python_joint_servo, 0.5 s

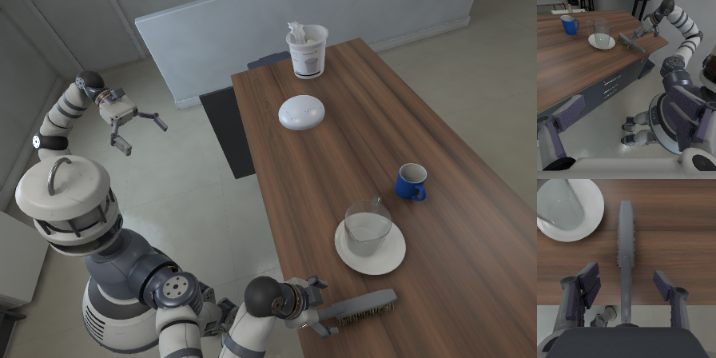R joints 84 133 136 127 100 89 -134, 174 -528 127, 32 -33 -89, -71 -71 0, 85. L joints 151 48 82 91 -15 -79 153, 296 75 331, -12 -81 -58, -97 -2 23, 120. Torso joints 428. Camera 40 -602 826, 44 44 -78, 52 -83 -17
right.servo_j([1.463, 2.317, 2.378, 2.222, 1.748, 1.551, -2.331])
right.gripper.move(0.085)
left.servo_j([2.638, 0.844, 1.436, 1.581, -0.268, -1.376, 2.677])
left.gripper.move(0.120)
torso.move(0.428)

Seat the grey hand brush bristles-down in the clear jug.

right.servo_j([1.465, 2.319, 2.347, 2.227, 1.777, 1.566, -2.332])
